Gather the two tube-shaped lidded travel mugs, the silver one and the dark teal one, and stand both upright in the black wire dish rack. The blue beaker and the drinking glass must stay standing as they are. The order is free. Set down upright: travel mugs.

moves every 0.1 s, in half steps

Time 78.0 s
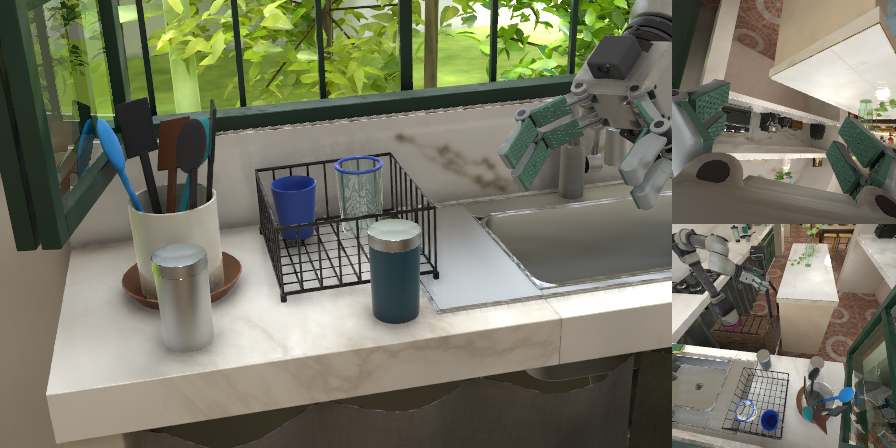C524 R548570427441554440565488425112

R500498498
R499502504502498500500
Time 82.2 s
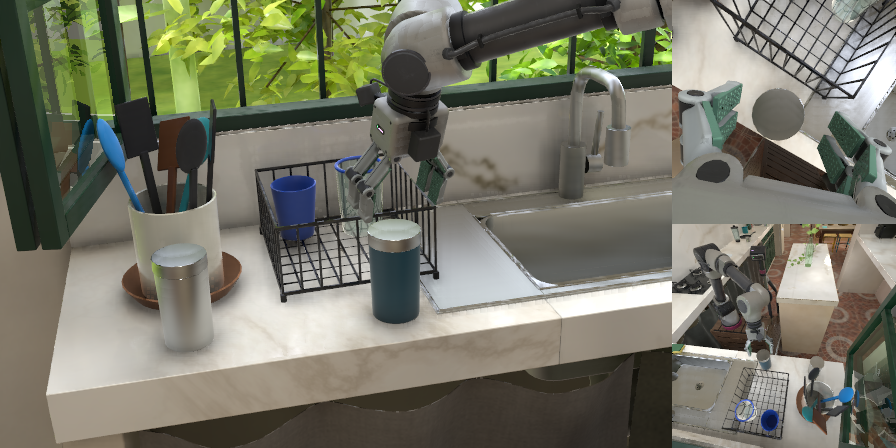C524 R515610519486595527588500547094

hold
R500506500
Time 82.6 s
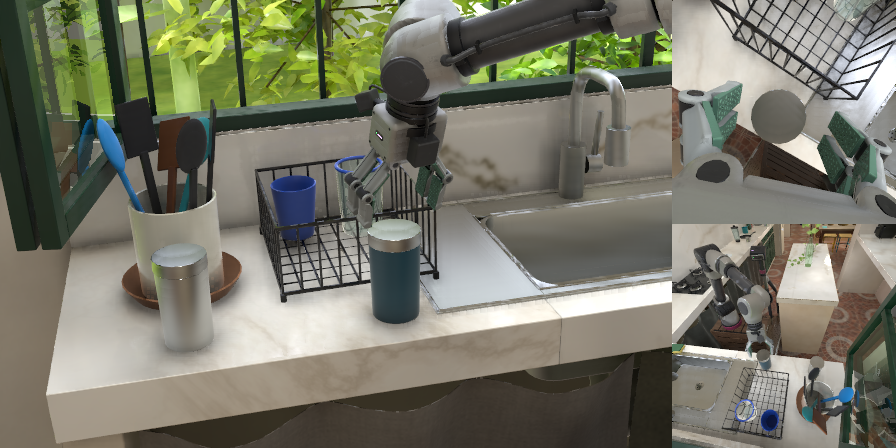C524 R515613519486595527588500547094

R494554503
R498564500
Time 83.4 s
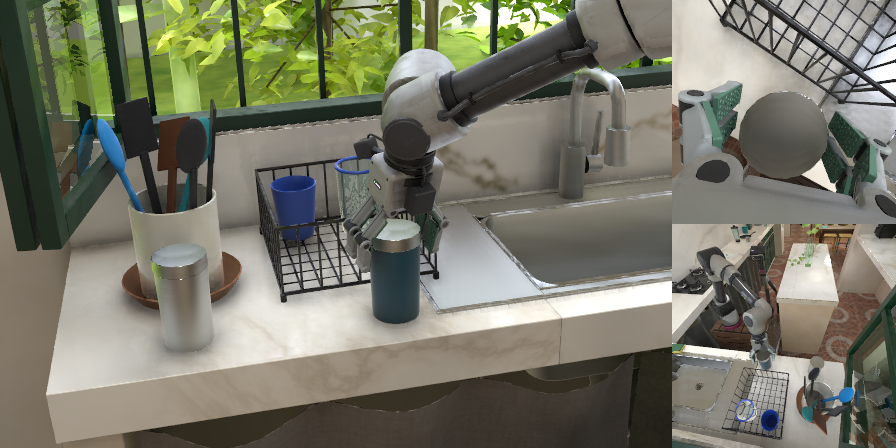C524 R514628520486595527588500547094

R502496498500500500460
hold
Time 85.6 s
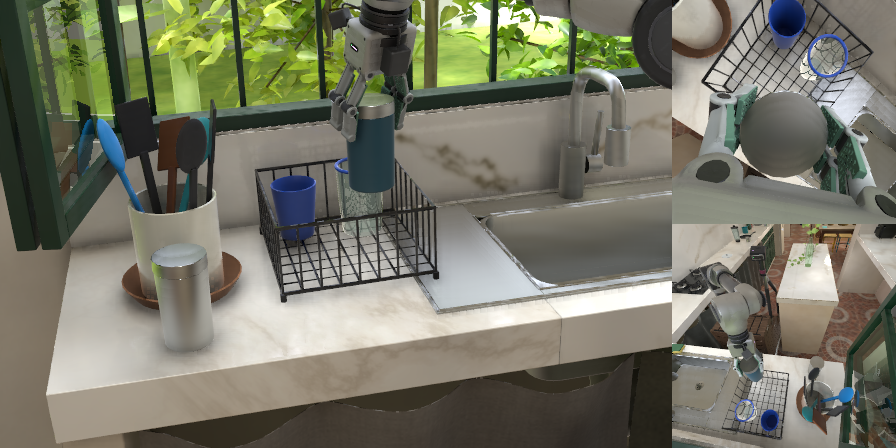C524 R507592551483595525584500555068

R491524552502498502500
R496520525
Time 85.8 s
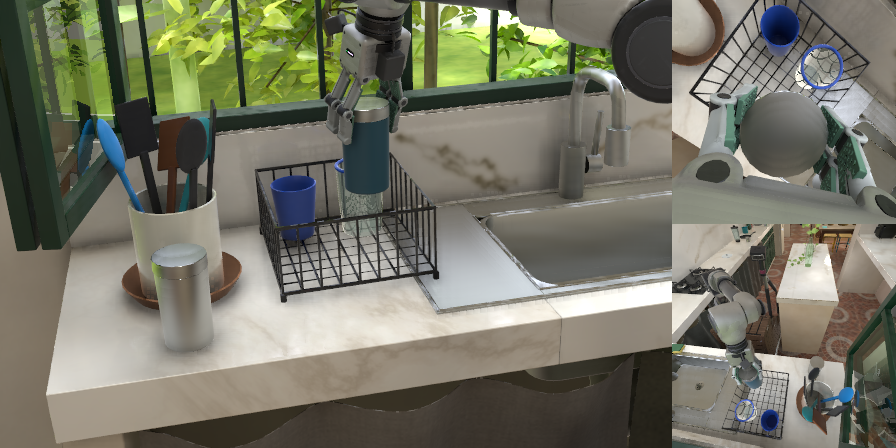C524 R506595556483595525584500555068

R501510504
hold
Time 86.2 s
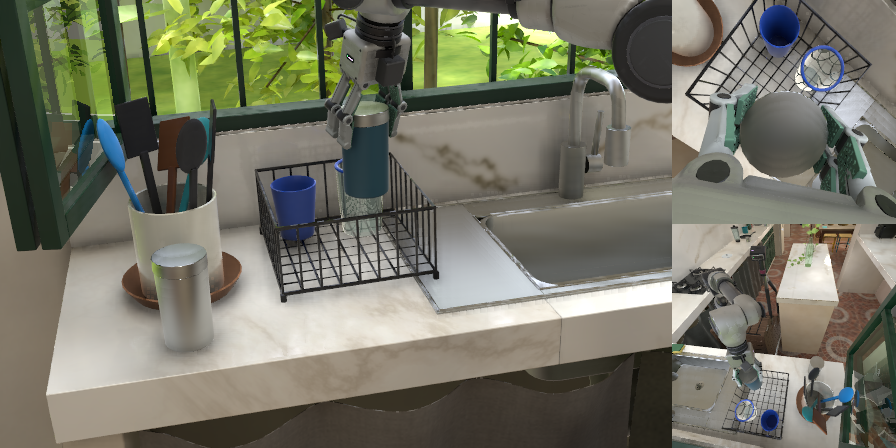C524 R506596556483595526583500556068

R504494497500500500500
R504494497
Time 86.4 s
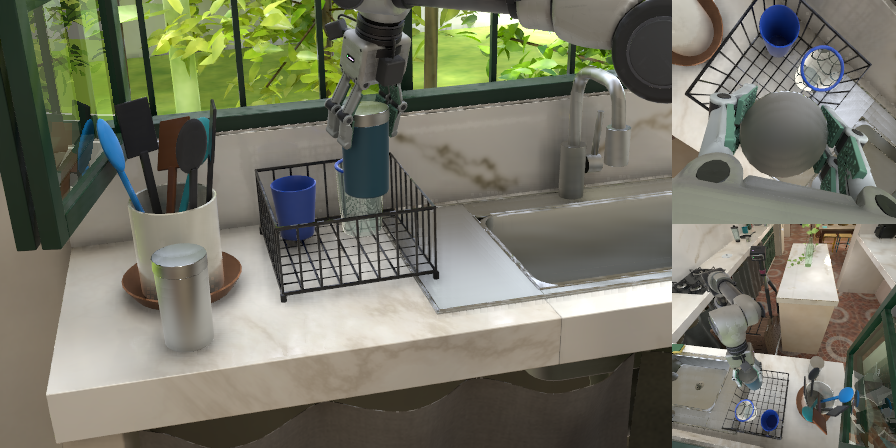C524 R506596556483595526583500555068

R504496497
R502508498
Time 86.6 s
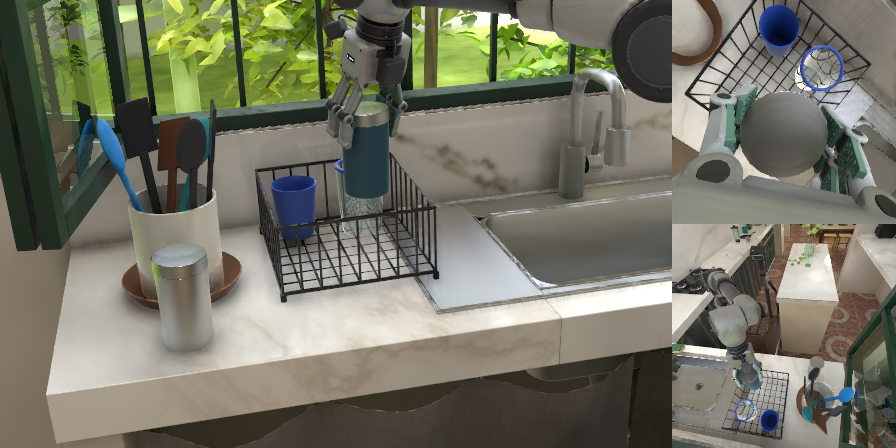C524 R506597556483595526583500555068

R502522498
R502548498
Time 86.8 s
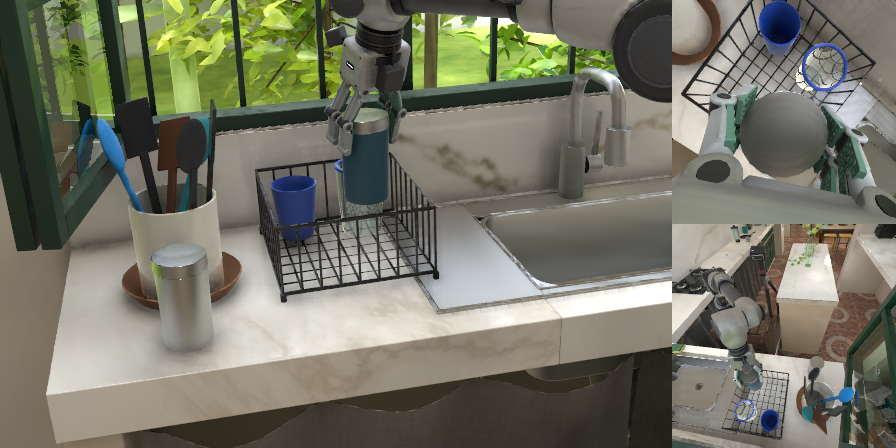C524 R506600556483595526583500555068

R504568497
R504586497
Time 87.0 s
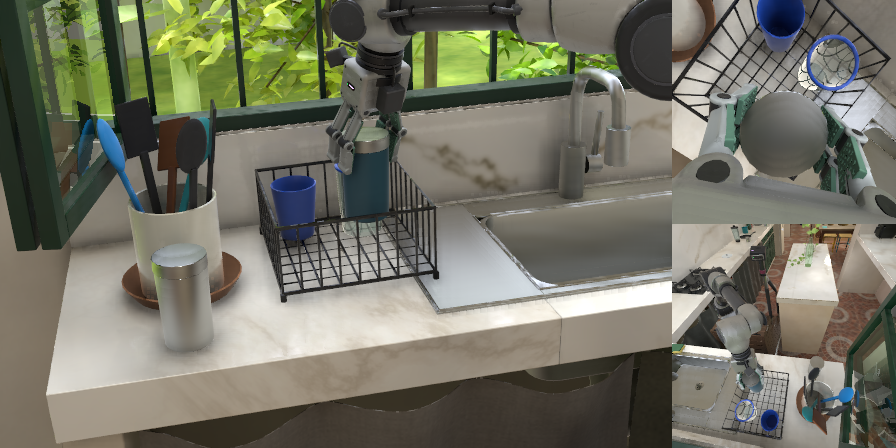C524 R506608556483595526583500555068

R504588497
R504574497
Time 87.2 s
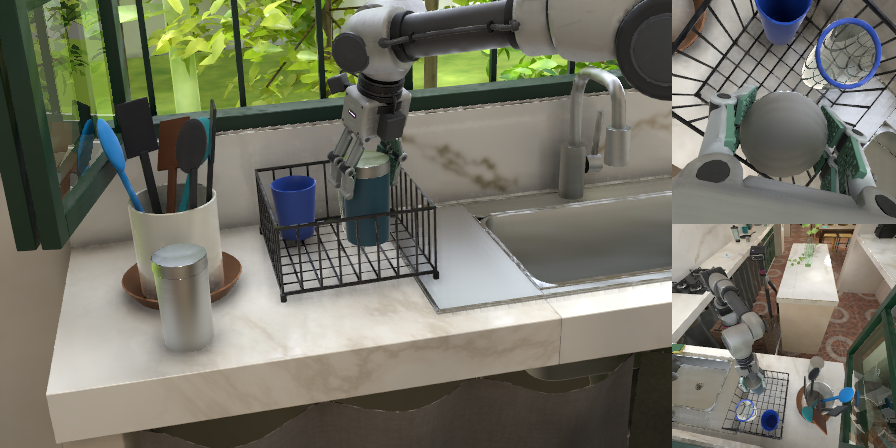C524 R506618556483595526583500555068

R502552498
R502530498
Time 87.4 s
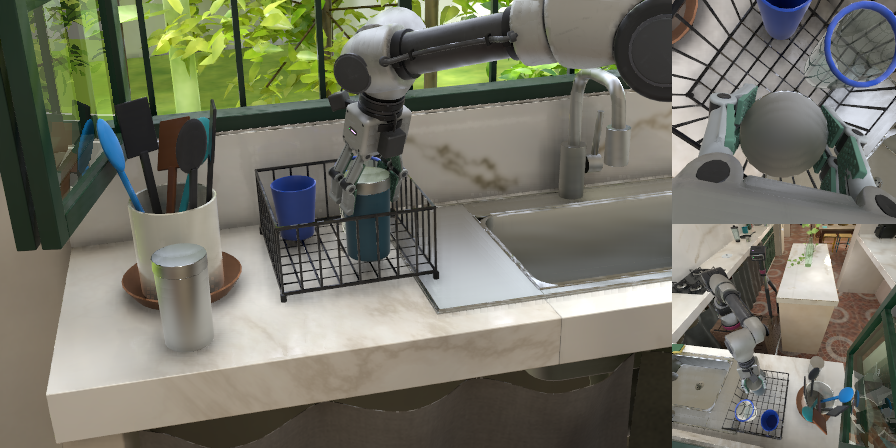C524 R506623556483595526583500555068

R502520500500500500515
R504508497
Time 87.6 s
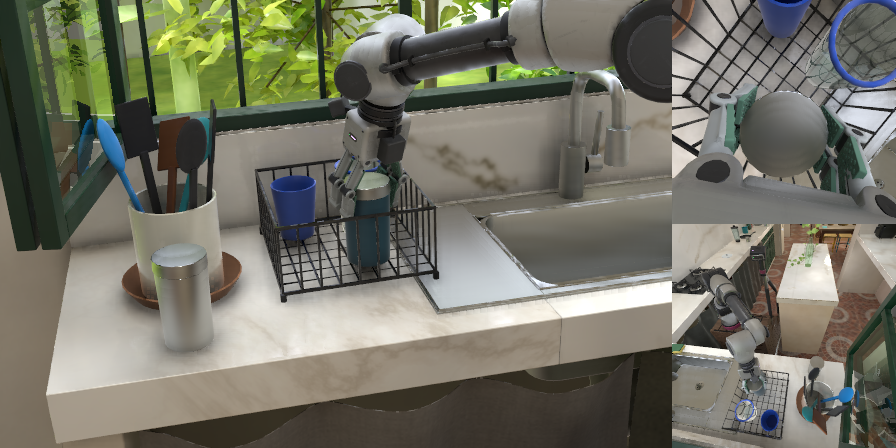C524 R506624556483595526583500555068

hold
hold
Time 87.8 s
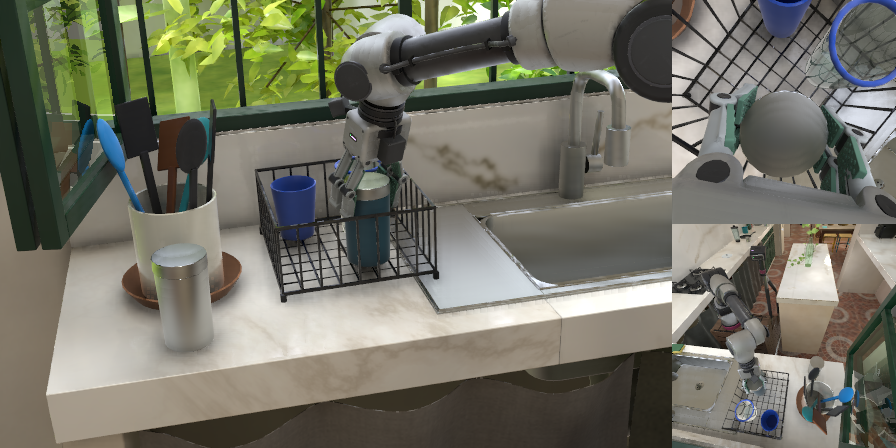C524 R506624556483595526583500555068

hold
hold
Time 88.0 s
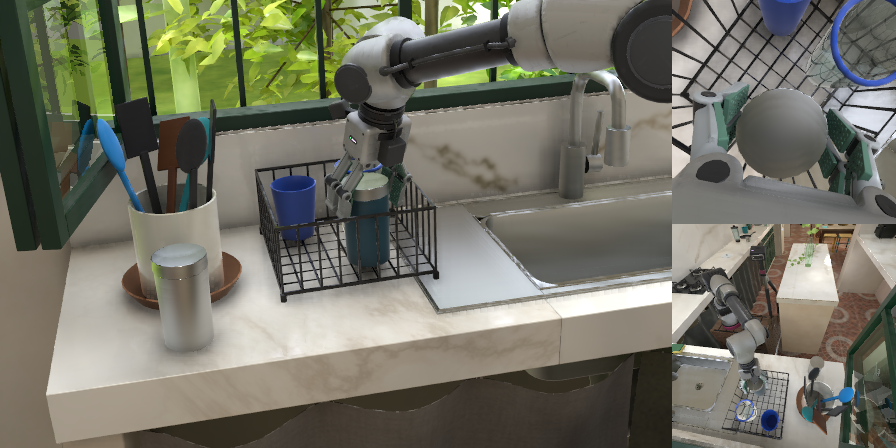C524 R506625556483595526583500555083

hold
hold
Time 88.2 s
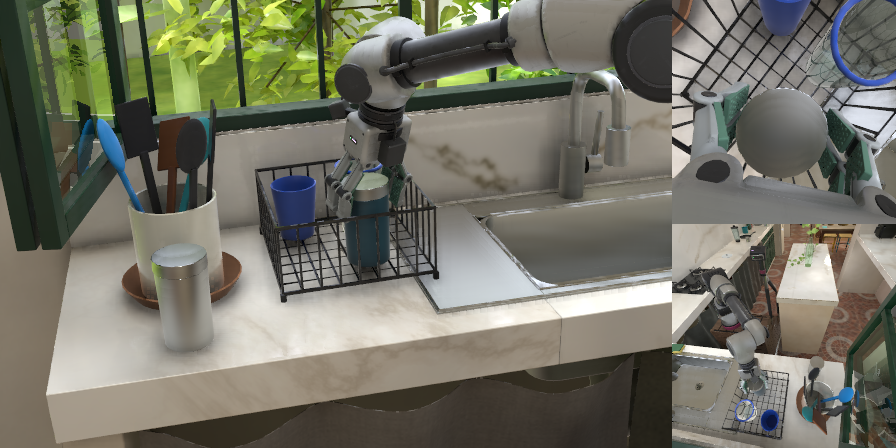C524 R506625556483595526583500555083

hold
hold
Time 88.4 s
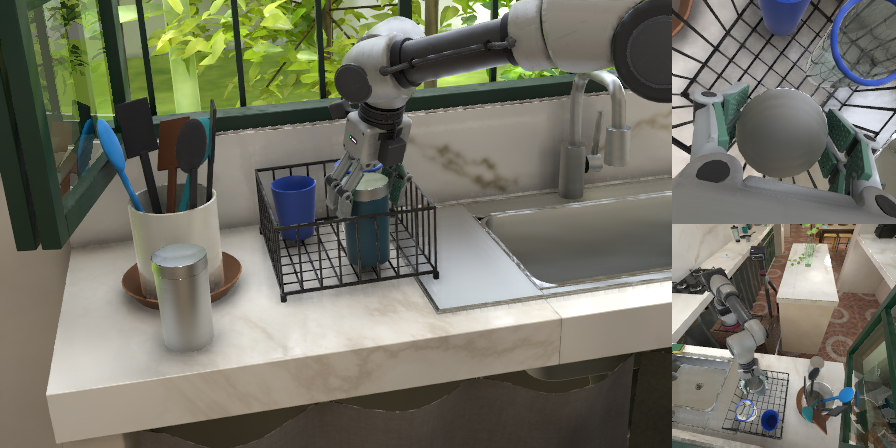C524 R506625556483595526583500555083

R502494500
hold
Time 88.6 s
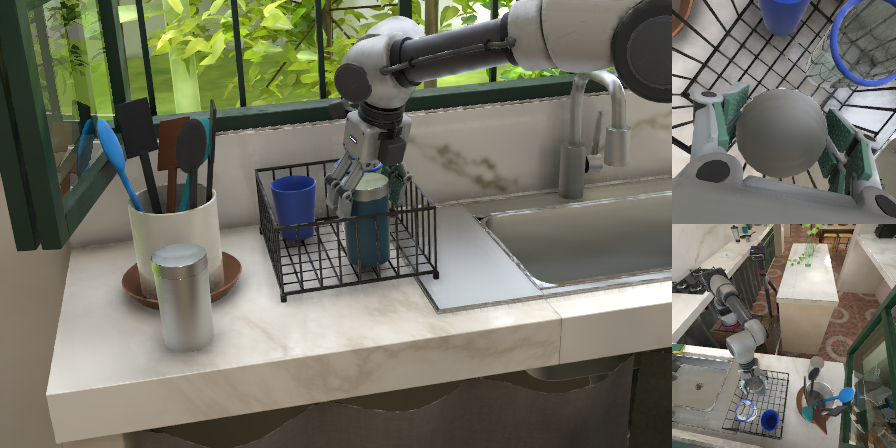C524 R506625556483595526583500555083

hold
hold
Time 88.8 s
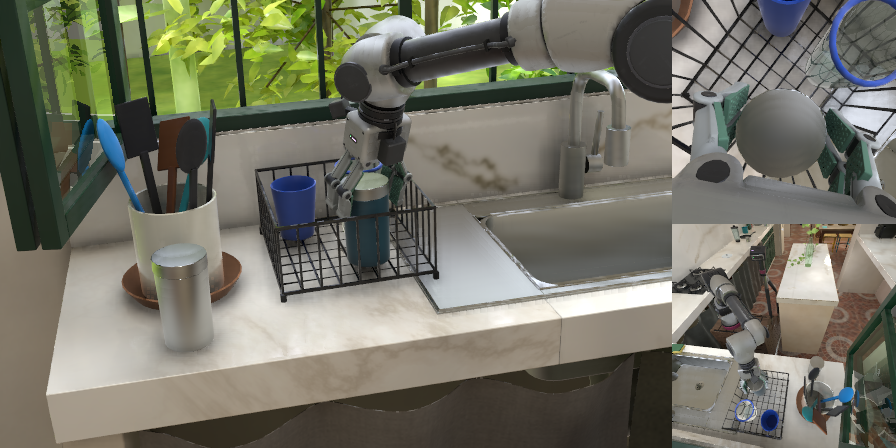C524 R506625556483595526583500555083

R504484497
R504466497
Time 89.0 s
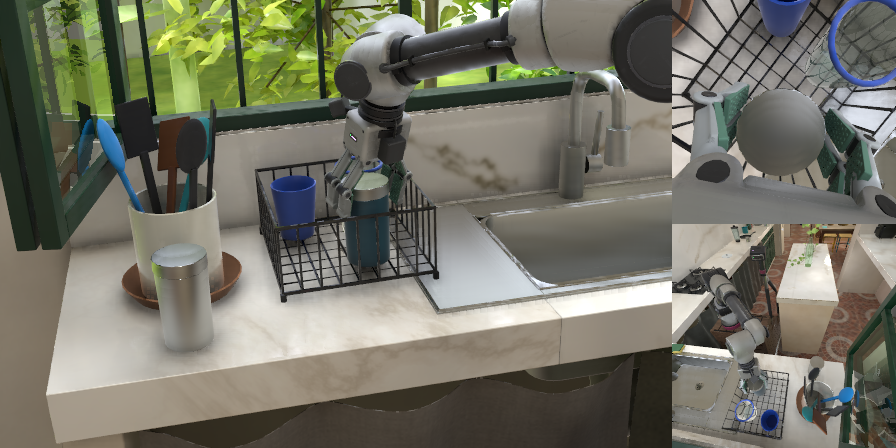C524 R506623556483595526583500555083

R502438498
R499418494
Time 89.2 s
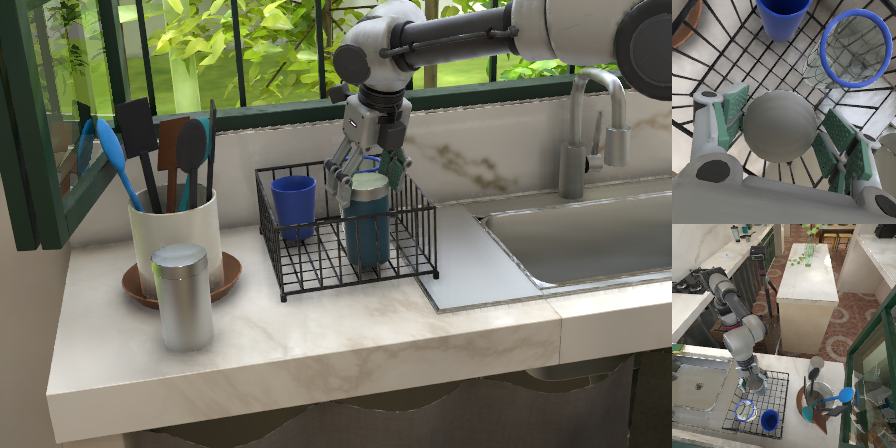C524 R506617556483595526583500555083

R479414473502498502500
R457428449507498505500
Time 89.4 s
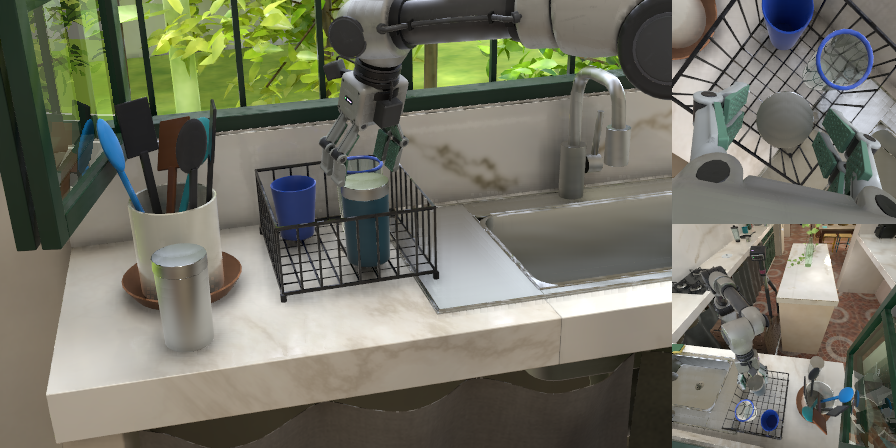C524 R503609553482595527583500556083

R437454428509496507500
R429478417512494508503
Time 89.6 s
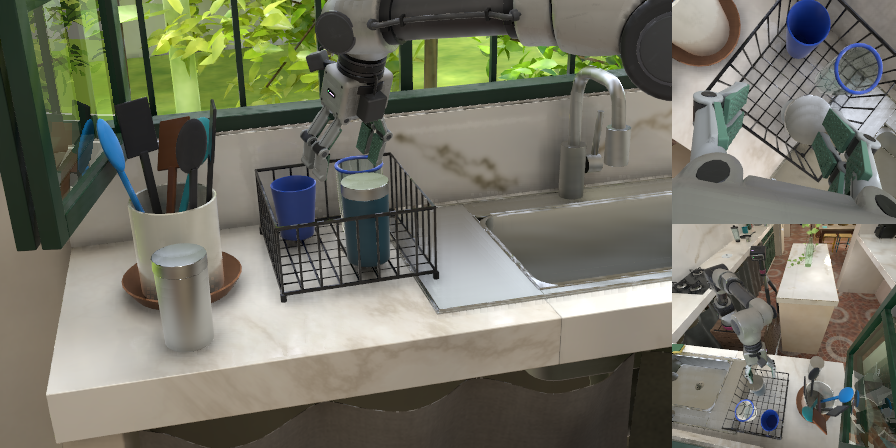C524 R496605546479593530582500557083

R424492414512494510500
R422496412514494512506
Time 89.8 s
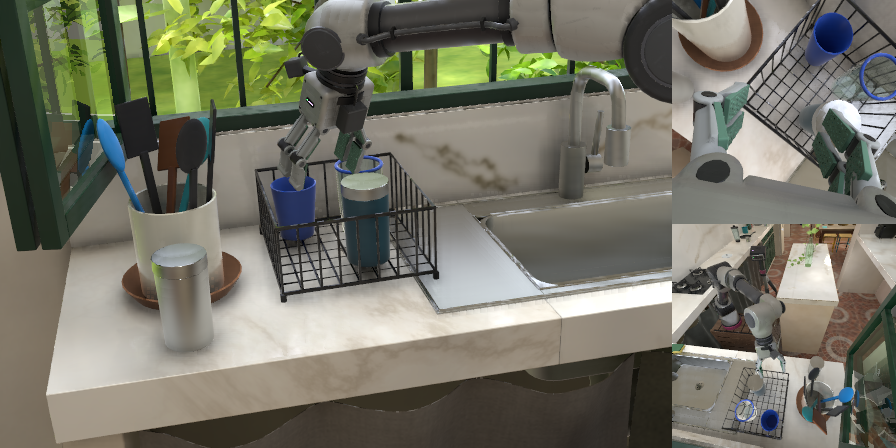C524 R488605537476591533581500559083

R424496412514494512500
R424498412514492512509
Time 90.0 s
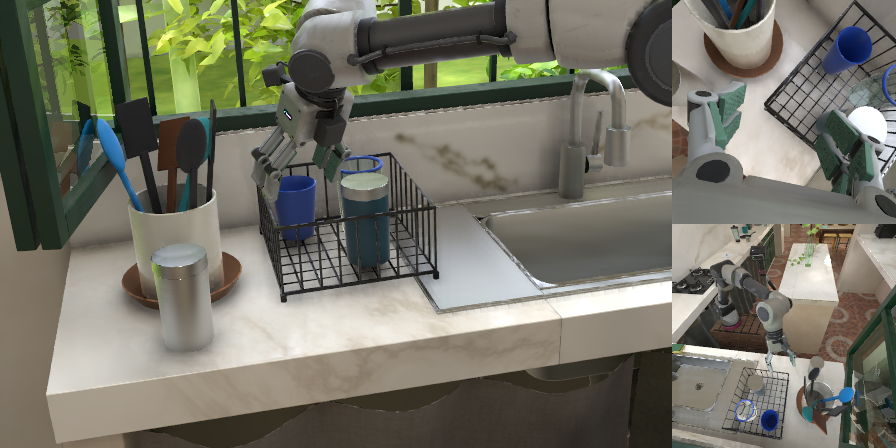C524 R480605528472588537580500560092

R424498412514492512500
R424500414514492512500
